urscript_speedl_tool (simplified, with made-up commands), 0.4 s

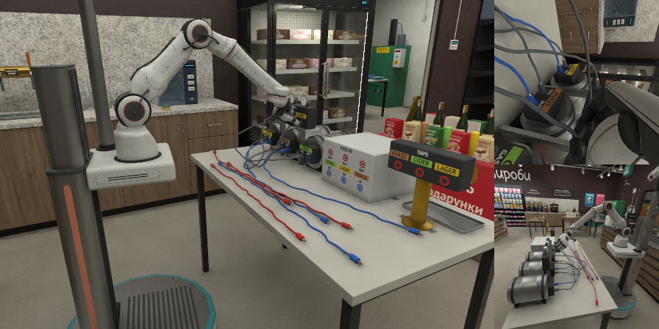R 237 343 1639, 70 63 34, -44 0 90, 0, tips 26 54 152, 27 74 154, 9 62 96, -14 58 85, -30 57 77. Base. Camera 1362, 0 32 95, 100 1 0

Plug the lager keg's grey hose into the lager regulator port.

speedl(in_tool([0.020, -0.001, -0.020, 0.00, 0.00, 0.00]), a=5)
rq_move(254)
set_thumb([-0.003, -0.004, 0.002])
set_index([-0.001, 0.002, 0.002])
set_middle([0.001, 0.001, 0.006])
set_ring([0.000, 0.000, 0.007])
set_little([0.001, -0.001, 0.006])
set_base([0.002, 0.000, 0.000])
